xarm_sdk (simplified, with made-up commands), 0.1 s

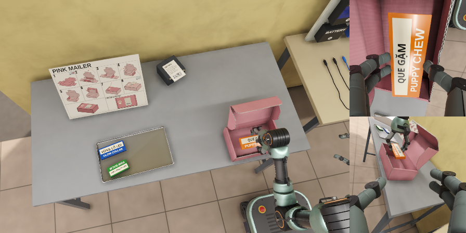R 321 -70 1002, 51 83 -21, 78 -35 51, 72, tips 0 -45 146, 12 44 147, -12 44 147. L 444 250 917, 25 0 -97, -97 0 -25, 51, tips 0 33 145, 12 -34 146, -12 -34 147. Base. Camera 142 718 2185, 37 -8 -93, -21 -98 1
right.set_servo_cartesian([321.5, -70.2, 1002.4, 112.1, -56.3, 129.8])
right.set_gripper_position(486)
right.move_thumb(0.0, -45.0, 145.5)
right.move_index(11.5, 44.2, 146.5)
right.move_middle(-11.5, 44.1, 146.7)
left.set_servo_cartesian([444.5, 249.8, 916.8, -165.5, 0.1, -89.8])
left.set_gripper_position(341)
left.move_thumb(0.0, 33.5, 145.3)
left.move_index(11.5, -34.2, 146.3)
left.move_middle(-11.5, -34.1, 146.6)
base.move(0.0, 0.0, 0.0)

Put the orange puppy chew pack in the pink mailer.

right.set_servo_cartesian([322.9, -70.4, 1002.1, 112.1, -56.3, 129.9])
right.set_gripper_position(487)
right.move_thumb(0.0, -44.8, 145.5)
right.move_index(11.5, 43.9, 146.5)
right.move_middle(-11.5, 44.5, 146.7)
left.set_servo_cartesian([468.4, 244.4, 882.5, -171.8, -0.4, -88.3])
left.set_gripper_position(241)
left.move_thumb(0.0, 19.9, 142.4)
left.move_index(11.5, -22.9, 144.3)
left.move_middle(-11.5, -22.9, 144.6)
base.move(0.1, 0.0, 0.0)
